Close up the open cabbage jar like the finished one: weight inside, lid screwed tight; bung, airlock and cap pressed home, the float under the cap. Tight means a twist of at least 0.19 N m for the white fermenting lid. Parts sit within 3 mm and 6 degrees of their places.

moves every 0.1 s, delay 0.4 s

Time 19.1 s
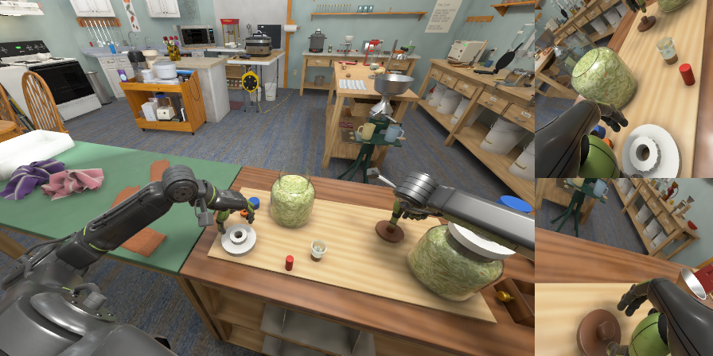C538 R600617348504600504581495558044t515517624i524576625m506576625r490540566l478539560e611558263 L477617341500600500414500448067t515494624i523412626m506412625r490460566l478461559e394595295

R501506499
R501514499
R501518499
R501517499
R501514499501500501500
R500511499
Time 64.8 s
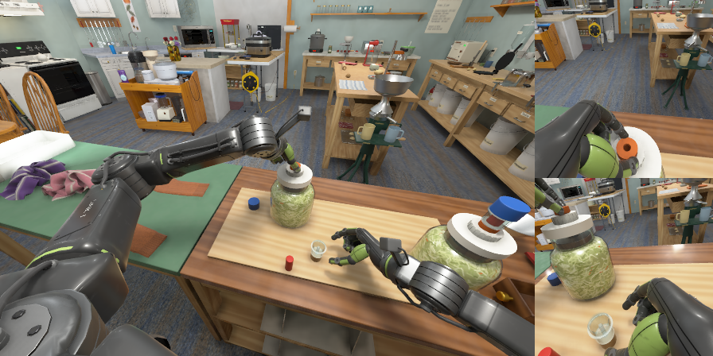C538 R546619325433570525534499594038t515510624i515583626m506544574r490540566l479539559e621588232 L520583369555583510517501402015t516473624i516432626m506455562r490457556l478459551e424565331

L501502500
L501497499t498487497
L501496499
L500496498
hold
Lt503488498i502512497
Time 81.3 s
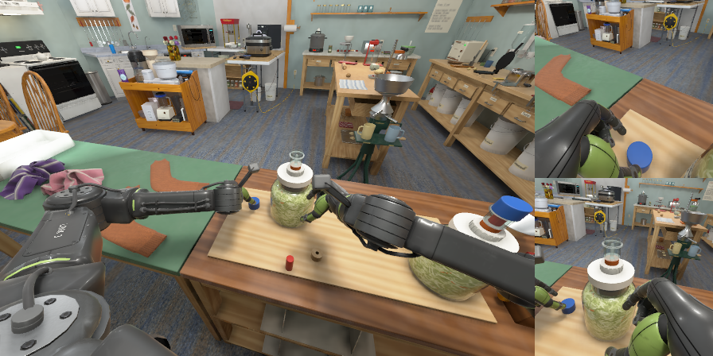C538 R526594336452583528532487594037t515511624i515583626m506544574r490540566l479539559e607571266 L483622374544582537565499424029t515484624i515423626m507456574r490460566l479461559e404575317

R498523483496489503500
R499517487496492502500
R500508493498495501500
R501502497
hold
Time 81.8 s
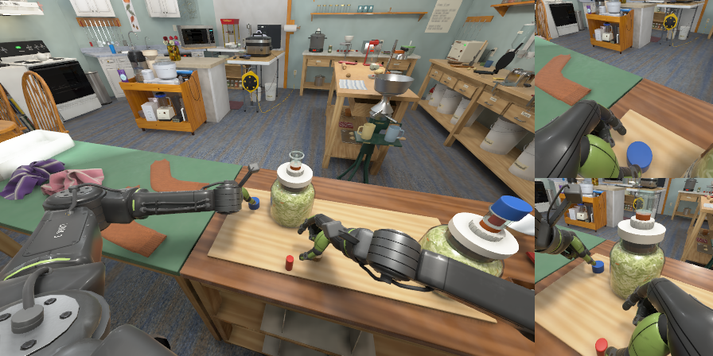C538 R523612323445583506505497600037t515511624i515583626m506544574r490540566l479539559e613578256 L483622374544582537565499424029t515484624i515423626m507456574r490460566l479461559e404575318

hold
R495504499t500505500i500495500
R490510499500500501500t500502500i500498500
R489514499t501506499i501494499m500500498r500500499l500500499
R490513499t500504500i500495500m499500500r500499500l500499500
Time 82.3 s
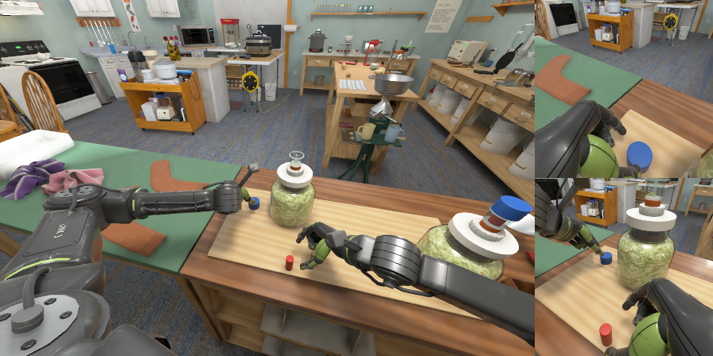C538 R522615320444583500499499600037t515511624i515583626m506544574r490540566l479539559e614579254 L482622374544582537565499424029t515484624i515423626m507456574r490460566l479461559e404575317

R491510499t500504500i500495500
R494508499t500503500i500496500m500500501l500500501
R497504498t500501500
Rt500506499i500493499m500500499r500501499l501501499
Rt500501500i500498500m500500501r500501500l501500500
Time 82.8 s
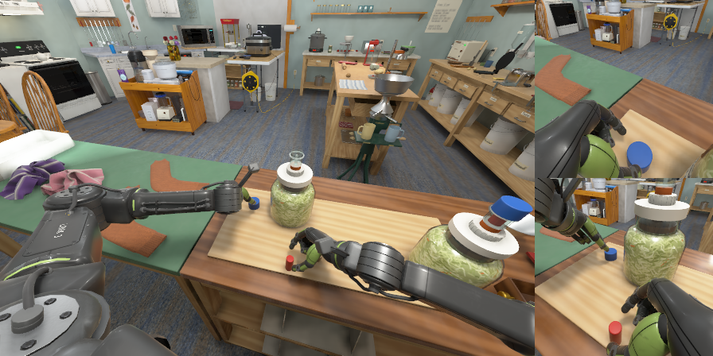C538 R517622320443582500499499600027t515518624i515575626m506543574r490540566l479539559e610585256 L482622374544582537565499424029t515484624i515423626m507456574r490460566l479461559e404575317

R501499499t500505499i500495499m500500499r500501499l500500499
Rt500499501i500503501m500500501r500500501l500500501
hold
hold
R501500500
hold
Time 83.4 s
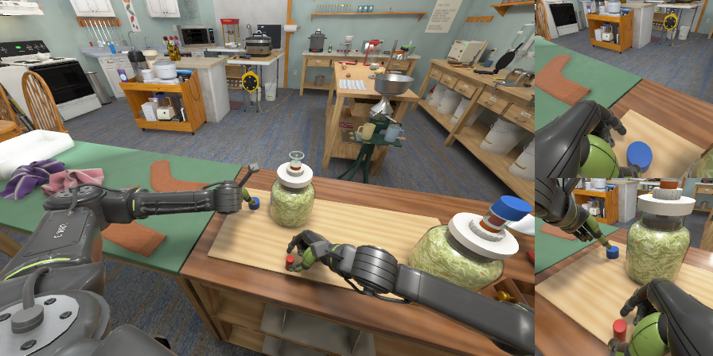C538 R516623320443582500499499600019t515523624i516570625m506543573r490540566l479539559e610586256 L483622374544582537565499424029t515484624i515423626m507456574r490460566l479461559e404575318

hold
hold
Rt500512500i500488500
Rt500506499i500494499m500500499r500500499l500500499
Rt500505499i500494499m500501500
Ri500497499
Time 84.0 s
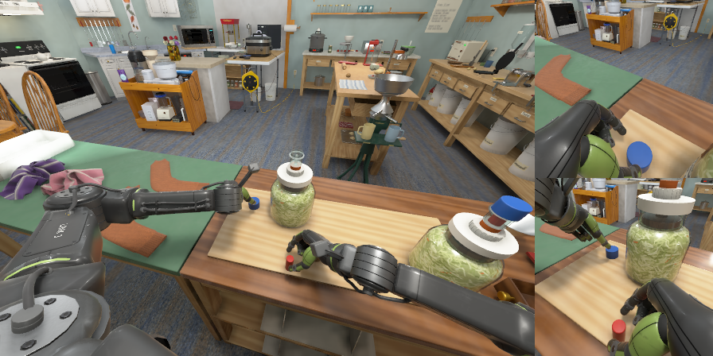C538 R516623320443582500499499600023t515521625i516573626m506543574r490540567l479539560e610586256 L483622374544582537565499424029t515484624i515423626m507456574r490460566l479461559e404575318

Rt500505499i500493499m500500499
Rt500502500i500497500m500499500l500500501
Rt500503501i500498501
Rt500501500i500498500l501500500
Rt501506499i501493498m500501498r500500498l501500498
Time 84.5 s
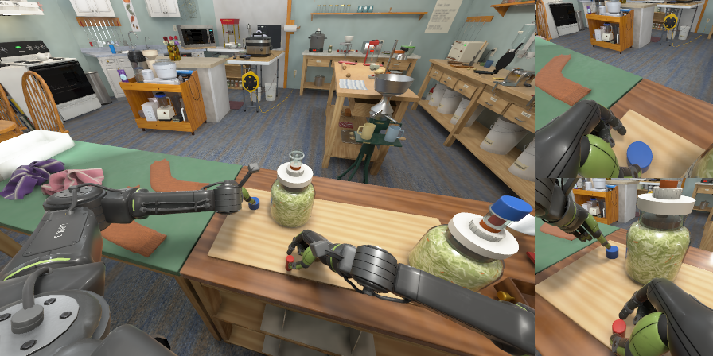C538 R516623320443582500499499600011t515528624i516564625m506544574r490540566l478539559e610586256 L483622374544582537565499424029t515484624i515423626m507456574r490460566l479461559e404575318

Rt501509497i501490496m500500497r500500497
Rm500500497r500500497l501500497
Rt501512497i502490497m500500497r500500497
R500495499m500500497r500500497l501500498
R500488499m500500497r500500497l500500498
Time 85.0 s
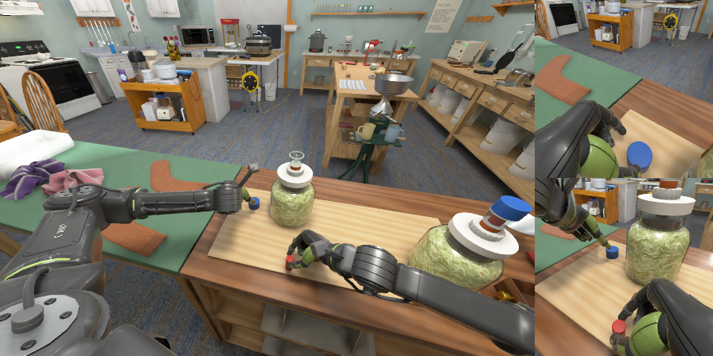C538 R516623320443582500499499600008t515530624i516561625m506544573r490540565l479539559e610586256 L483622374544582537565499424029t515484624i515423626m507456574r490460566l479461559e404575318

R501480504499502500500i501489497m500500497r500500497l500500498
R503474511499506500500
R504466517499509500500m500500497r500501497l500501498
R504458519498510499500
R505452520498511499500m500500497l500501498
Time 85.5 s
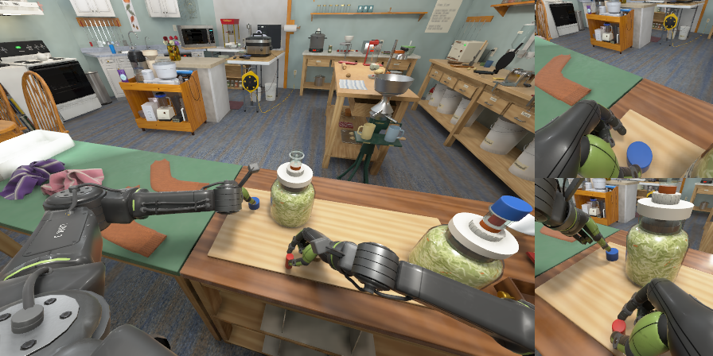C538 R516620321443582500500499600006t515531624i517561625m506544568r490540560l479539555e610585257 L483622374544582537565499424029t515484624i515423626m507456574r490460566l479461559e404575318

R505450520498511499500
R505450520499512499500t500510497i501490497m500501498r500501499l500501499
R505450520499512499500
R504450521499511500500m500501499r499502499l500501499
R504451522499511499500t501509498
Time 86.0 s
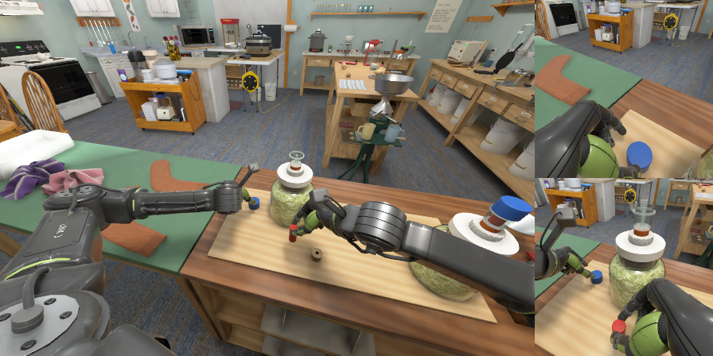C538 R519597332445583508519503598007t515531624i516561625m506544564r490541557l478541552e606571267 L483622374544582537565499424029t515484624i515423626m507456574r490460566l479461559e404575317

R504452523500512499500i502491497
R504453525500512499500
R504457529501512499500
R503462534502513500500
R502472536503513500500t502511497i501491497
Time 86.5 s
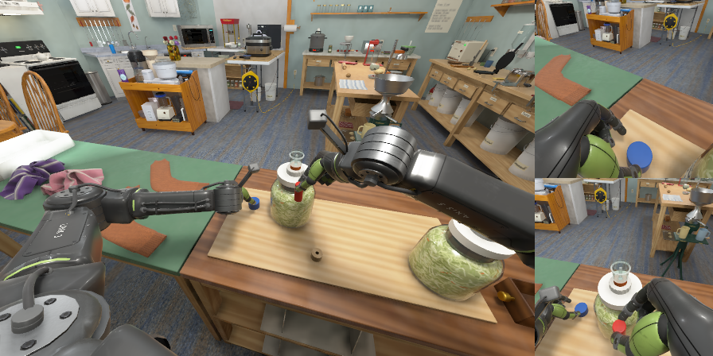C538 R521573344448584517538505592007t515531624i515561625m507545563r490543556l478542551e600557274 L483622374544582537565499424029t515484624i515423626m507456574r490460566l479461559e404575317

R501486534504511500500
R501498529504509500500i501490497
R501505521504506500500t502511497
R500505512503503500500
hold
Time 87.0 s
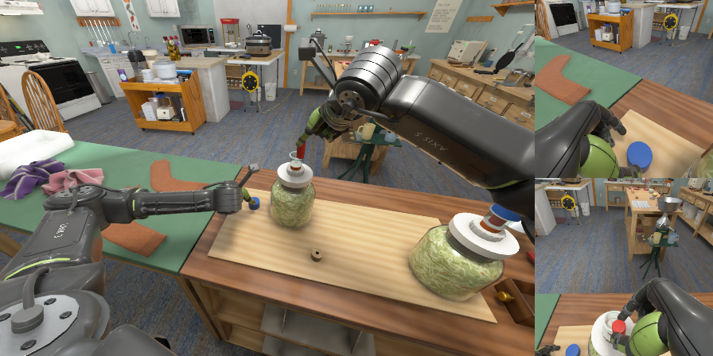C538 R522554362454583530558503582007t515530624i516561625m506545562r490543556l478542551e588542281 L483622374544582537565499424029t515484624i515423626m507456574r490460566l479461559e405575317

R501500499
hold
hold
R500503498
R500508497
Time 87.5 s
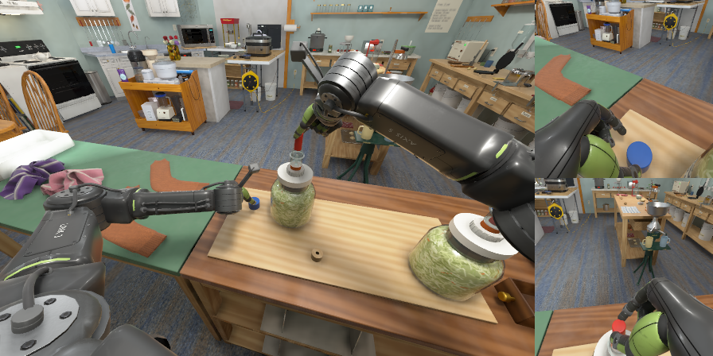C539 R522556370456582536564500577007t516531624i516561625m507545562r490543556l478542551e581542284 L483622374544582537565499424029t515484624i515423626m507456574r490460566l479461559e405575317

R500510497
R501510498
R501512498
R501513498
R501512498
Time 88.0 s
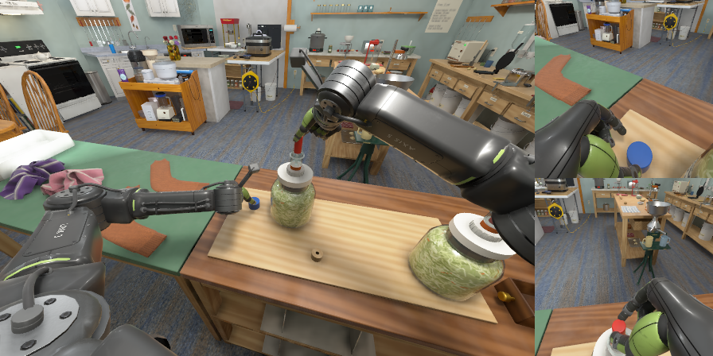C538 R522559370456582536564500577007t516531624i516561625m507545562r490543556l478542551e582543284 L483622374544582537565499424029t515484624i515423626m507456574r490460566l479461559e405575317

R501510498
R501508498
R500506499
hold
R500500498
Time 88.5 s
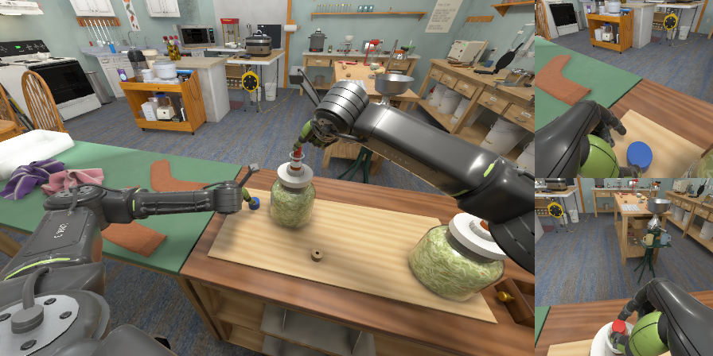C538 R523565370456582537564500577007t516531624i516561625m507545562r490543556l478542551e583547284 L483622374544582537565499424029t515484624i515423626m507456574r490460566l479461559e405575317

hold
L500499499
L501500499t500505500i500495500
L503505501t500506500i500494500
L507511503500500501500t500505500
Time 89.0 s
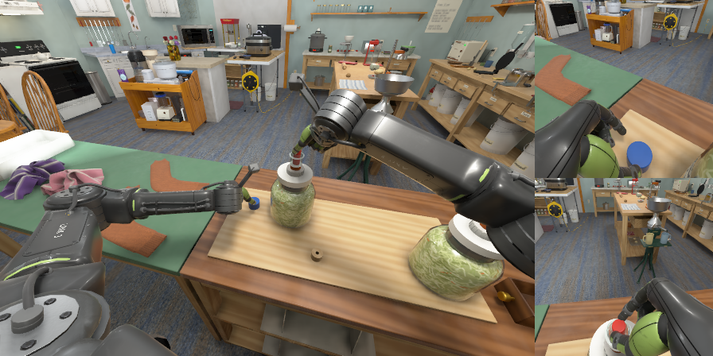C538 R523568370456582537564500577007t516531624i516561625m507545562r490543556l478542551e584548284 L483622374544582537565499424029t515484624i515423626m507456574r490460566l479461559e404575317

L508514504
Rt499510497 L508514505
L507512504
L505508503
L503504501
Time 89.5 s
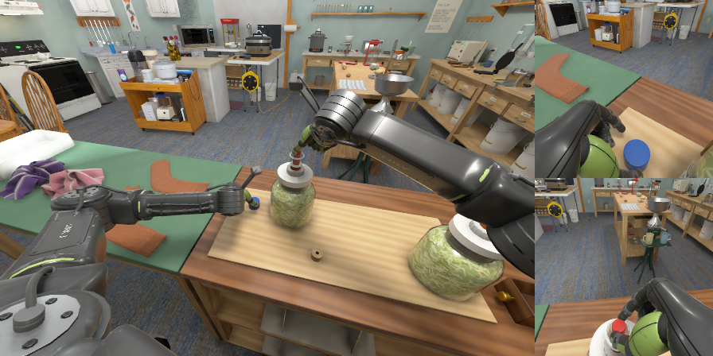C538 R523568370456582537564500577007t516531624i516561625m507545562r490543556l478542551e584548284 L484626375544582536565500424037t515489624i515417626m507456574r490460566l479461559e406577318

hold
hold
hold
hold
Rt500508498i501491497 Lt500493500i500505500
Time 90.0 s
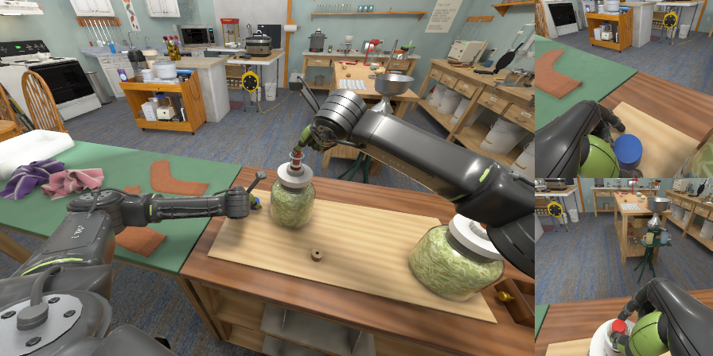C538 R523568370456582536564500577007t516531624i516561625m507545562r490543556l478542551e584548284 L487631377543582537565500424037t515489624i515417626m507456574r490460566l479461559e410580319

Rt500503499i500497499 Lt500487500i500511500
Rt500499500i500501500 Li500511500
Rt500497500i500503500 Lt500497499i500503499
Rt500495500i500505500 Lt501493499i501507499m500500499r500500499l500500499
Rt499490500i500510500m500499505r500500503l501498502 Lt501488497i501513497m500500497r500500497l500500497
Ri500508500m500499504r500499504l500499503 Lt502486497i502514497
Rt499496500i499504500m500500506r500498507l501498506 L501498498t501485497i502515497m500500497r500500497
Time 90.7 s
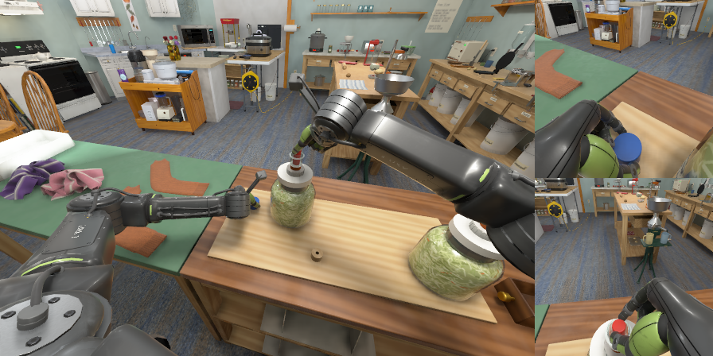C538 R523568370456582537564500577009t516530624i516562625m507545562r490543556l478542551e584548284 L487631377543582537565500424023t515479625i515426626m507456574r490460566l479461559e410580319

Rm500500506r500499504l500499504 Lm500500497r500500497l501499498
Rt500501500m500500506r500501503 Lm500500497l501499498
R501497498m500499504r500500502l500500502 L501498499i501514497m500500497r500500497l501499498
R503490497m500500502 L500492499m500500497l500500498
R507483494501501499500m500500502r500500502l501500502e503495498 L500484499500501500500m500500497r500499497l500500498
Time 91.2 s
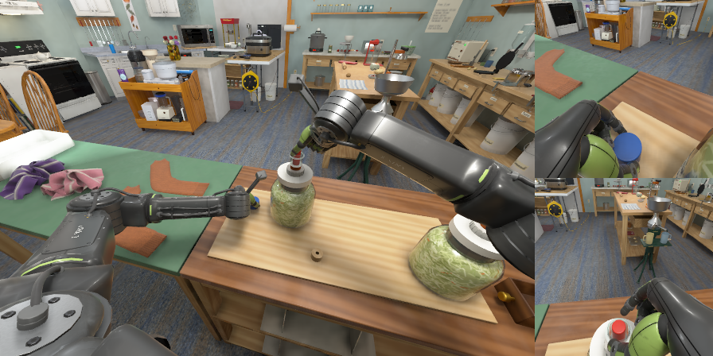C538 R522568370456582536564500577022t515521624i515572625m506544568r490541561l478540556e584548284 L487631377543582537565500424022t515478624i515427625m507456570r490460562l479461556e410580319

R516487485502503496500r500500502e510495495 L501475498500503500500
R525498477503505494500e520499490 L502466497500506501500m500500497r500499498l500499498
R532507472504505494500r500499501l500500501e530506484 L505456496500508501500
R535512469503503497500 L507449496501508500500
R536515468501500502500 L509447495500508500500m500499499r500499499
